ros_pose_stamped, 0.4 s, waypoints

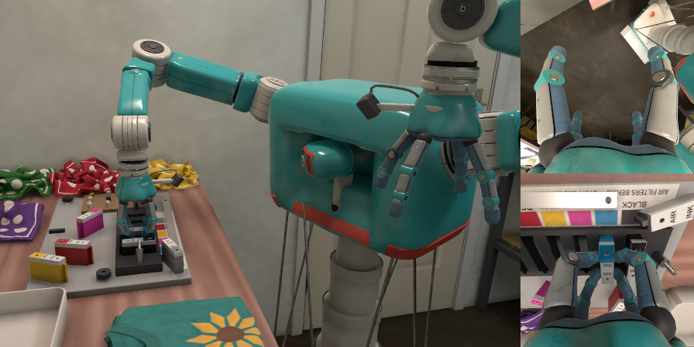R 436 -255 70, -1 1 -100, 94 35 -1, 25, tips 0 -19 122, 18 0 123, 0 19 123, -19 0 123. L 317 333 301, 1 1 -100, 0 -100 -1, 126, tips 0 73 123, 73 0 123, 0 -73 123, -73 0 123. Base. Camera 817 598 488, -62 -73 -30, -77 64 3
right_pose: {position: {x: 0.4357, y: -0.2547, z: 0.0705}, orientation: {x: -0.570, y: -0.822, z: 0.000, w: 0.005}}
right_gripper: {position: 0.0245}
right_thumb: {thumb_x: 0.0000, thumb_y: -0.0194, thumb_z: 0.1223}
right_index: {index_x: 0.0181, index_y: 0.0000, index_z: 0.1225}
right_middle: {middle_x: 0.0000, middle_y: 0.0185, middle_z: 0.1229}
right_ring: {ring_x: -0.0187, ring_y: 0.0000, ring_z: 0.1227}
left_pose: {position: {x: 0.3166, y: 0.3326, z: 0.3008}, orientation: {x: -1.000, y: 0.001, z: -0.004, w: 0.004}}
left_gripper: {position: 0.1261}
left_thumb: {thumb_x: 0.0000, thumb_y: 0.0727, thumb_z: 0.1231}
left_index: {index_x: 0.0728, index_y: 0.0000, index_z: 0.1231}
left_middle: {middle_x: 0.0000, middle_y: -0.0728, middle_z: 0.1231}
left_ring: {ring_x: -0.0728, ring_y: 0.0000, ring_z: 0.1231}
base: {forward: 0.0000, left: 0.0000, turn_left: 0.000}

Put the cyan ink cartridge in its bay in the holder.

right_pose: {position: {x: 0.4362, y: -0.2545, z: 0.0636}, orientation: {x: -0.570, y: -0.822, z: 0.000, w: 0.005}}
right_gripper: {position: 0.0189}
right_thumb: {thumb_x: 0.0000, thumb_y: -0.0184, thumb_z: 0.1223}
right_index: {index_x: 0.0171, index_y: 0.0000, index_z: 0.1225}
right_middle: {middle_x: 0.0000, middle_y: 0.0175, middle_z: 0.1229}
right_ring: {ring_x: -0.0177, ring_y: 0.0000, ring_z: 0.1227}
left_pose: {position: {x: 0.3165, y: 0.3326, z: 0.3009}, orientation: {x: -1.000, y: 0.001, z: -0.004, w: 0.004}}
base: {forward: -0.0003, left: 0.0000, turn_left: 0.000}
